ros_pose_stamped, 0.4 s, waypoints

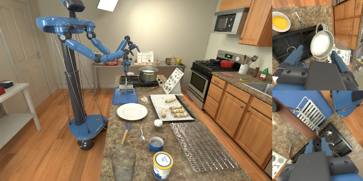R 602 95 1136, 0 0 -100, -98 18 0, 26. L 607 439 1292, 49 21 -85, 87 -3 50, 94. Base. Camera 1212 -1338 1601, -29 86 -42, 94 33 2
right_pose: {position: {x: 0.6020, y: 0.0950, z: 1.1359}, orientation: {x: 0.639, y: -0.769, z: -0.001, w: 0.002}}
right_gripper: {position: 0.0261}
left_pose: {position: {x: 0.6067, y: 0.4387, z: 1.2918}, orientation: {x: 0.670, y: 0.688, z: 0.256, w: 0.109}}
left_gripper: {position: 0.0940}
base: {forward: 0.0000, left: 0.0000, turn_left: 0.000}

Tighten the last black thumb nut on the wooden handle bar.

right_pose: {position: {x: 0.6023, y: 0.0953, z: 1.1364}, orientation: {x: 0.399, y: -0.917, z: -0.001, w: 0.002}}
right_gripper: {position: 0.0411}
left_pose: {position: {x: 0.6067, y: 0.4388, z: 1.2918}, orientation: {x: 0.670, y: 0.688, z: 0.256, w: 0.108}}
base: {forward: 0.0001, left: -0.0001, turn_left: 0.000}
